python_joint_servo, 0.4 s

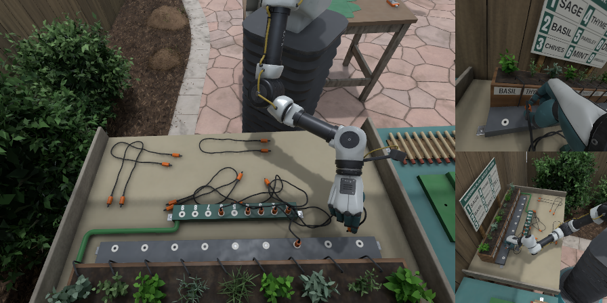R joints 8 30 86 -21 -63 93, 499 -545 126, 45 -18 -87, 19 -94 29, 2, tips 15 35 124, 16 60 126, 6 45 63, -10 43 56, -22 42 51. Torso joints 455. Base. Camera 382 -882 758, -39 41 -83, 77 64 -4
arm.servo_j([0.142, 0.526, 1.494, -0.367, -1.093, 1.616])
arm.gripper.move(0.002)
arm.move_thumb(0.015, 0.035, 0.124)
arm.move_index(0.016, 0.060, 0.126)
arm.move_middle(0.006, 0.045, 0.063)
arm.move_ring(-0.010, 0.043, 0.056)
arm.move_little(-0.022, 0.042, 0.051)
torso.move(0.455)
base.move(0.000, 0.000, 0.000)

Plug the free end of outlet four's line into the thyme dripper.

arm.servo_j([0.235, 0.480, 1.398, -0.469, -1.295, 2.016])
arm.gripper.move(0.000)
arm.move_thumb(0.016, 0.042, 0.122)
arm.move_index(0.017, 0.052, 0.123)
